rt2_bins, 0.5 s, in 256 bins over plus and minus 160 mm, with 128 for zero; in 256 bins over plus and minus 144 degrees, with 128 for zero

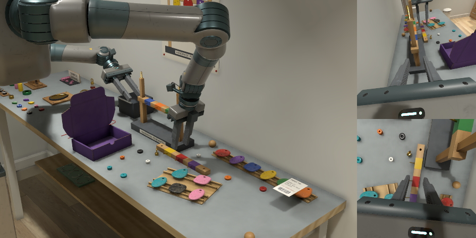R 539 -154 69, -3 26 -96, 99 12 0, 42. L 564 231 126, 10 -86 -50, -99 -12 0, 42. Base. Camera -295 -1435 826, 50 77 -40, 83 -55 -2

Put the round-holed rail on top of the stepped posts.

0 128 129 125 128 128 128 170 128 128 128 128 128 128 171 128 128 128
